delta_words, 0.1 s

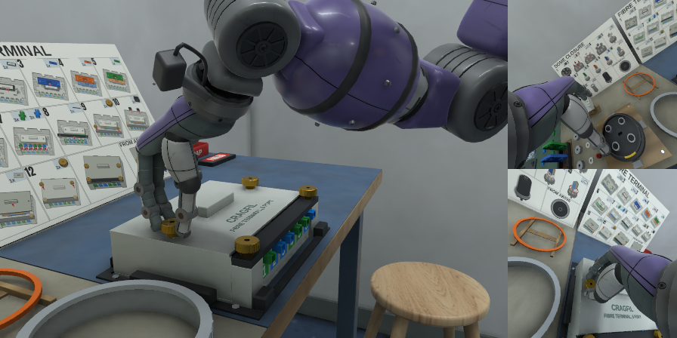R -88 171 443, 0 100 -1, -71 0 70, 17, tips 14 30 124, 24 62 125, 6 61 124, -10 42 56. L -212 -10 151, 0 100 0, 91 0 -42, 96, tips 15 12 123, 21 -106 124, 4 -106 125, -13 -107 122. Base. Camera 245, 0 25 97, 100 1 0

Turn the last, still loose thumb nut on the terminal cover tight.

R right 0 tipaway 1 ccw 7 open 2t501500500i500502500m500502500r500500500 L right 0 B500500500
